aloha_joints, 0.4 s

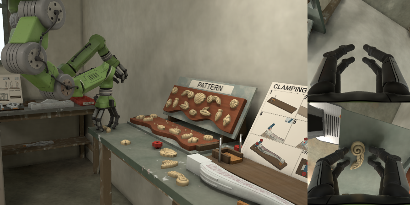R joints -34 -29 70 62 47 -129 65, 379 8 16, 0 1 -100, 96 26 0, 47, tips 19 -31 147, 18 32 146, -18 32 147, -18 -32 147. L joints 11 -15 62 83 37 -114 -40, 586 300 205, 59 12 -80, -37 92 -13, 19, tips 19 17 147, 18 -18 147, -18 -18 147, -18 17 147. Torso joints 749. Base. Camera -111 -1268 371, 50 85 -17, 87 -50 2
[0.198, -0.255, 1.088, 1.441, 0.652, -1.984, -0.693, 0.15, 0.019, 0.017, 0.147, 0.018, -0.018, 0.147, -0.018, -0.018, 0.147, -0.018, 0.017, 0.147, -0.599, -0.513, 1.228, 1.081, 0.813, -2.248, 1.140, 0.37, 0.019, -0.031, 0.147, 0.018, 0.032, 0.146, -0.018, 0.032, 0.147, -0.018, -0.032, 0.147, 0.749, 0.000, 0.000, 0.000]

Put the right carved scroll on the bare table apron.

[0.198, -0.254, 1.087, 1.441, 0.651, -1.984, -0.693, 0.16, 0.019, 0.018, 0.148, 0.018, -0.018, 0.147, -0.018, -0.017, 0.147, -0.018, 0.017, 0.147, -0.599, -0.511, 1.220, 1.081, 0.807, -2.239, 1.134, 0.31, 0.019, -0.026, 0.147, 0.018, 0.027, 0.146, -0.018, 0.027, 0.147, -0.018, -0.027, 0.147, 0.749, 0.000, 0.000, 0.000]
